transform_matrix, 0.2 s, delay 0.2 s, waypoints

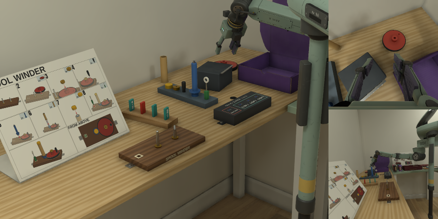R 911 157 131, 55 11 -83, 19 -98 0, 54. Base. Camera -1115 682 796, 91 -12 -40, -15 -99 -5
matrix: 0.816 0.194 0.545 0.911 0.160 -0.981 0.109 0.157 0.556 -0.002 -0.831 0.131; gripper: 0.054
base: 0.000 0.000 0.000

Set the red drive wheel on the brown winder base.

matrix: 0.816 0.155 0.557 0.997 0.128 -0.988 0.087 0.124 0.564 0.000 -0.826 0.101
